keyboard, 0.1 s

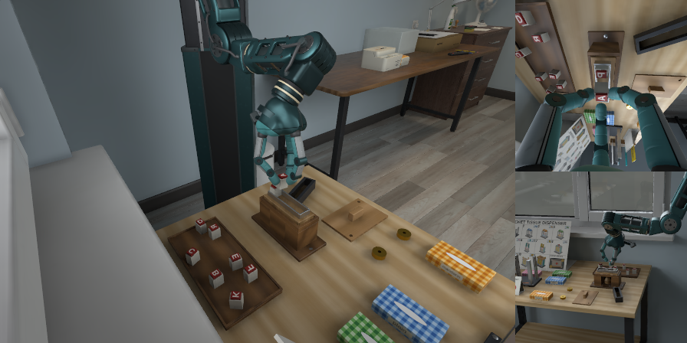R 51 331 507, 7 96 -28, 99 -5 11, 21, tips 0 -19 152, 18 10 153, -14 8 150. Base. Camera 470, -1 53 85, 100 2 0

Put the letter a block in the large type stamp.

> f4 x15
